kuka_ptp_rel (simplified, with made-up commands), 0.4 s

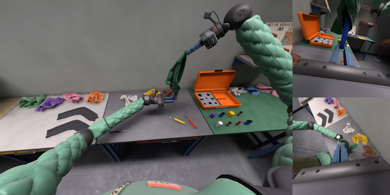R joints 59 62 -30 118 107 -82 -18, 673 -290 1387, 22 67 -71, 95 -32 0, 2. L joints 40 16 -63 92 123 -35 -79, 680 -271 1005, -9 -100 0, -100 9 0, 15. Torso joints 819. Base. Head -5 44. Camera 146 -13 1581, 71 -6 -70, -9 -100 0

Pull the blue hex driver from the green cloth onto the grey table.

R: PTP_REL {A1 0.51, A2 -0.16, A3 0.25, A4 -0.24, A5 0.28, A6 -0.28, A7 0.11}
R: GRIP(3.7)
L: PTP_REL {A1 0.30, A2 0.12, A3 -0.44, A4 -0.12, A5 1.10, A6 0.29, A7 -0.72}
L: GRIP(12.9)
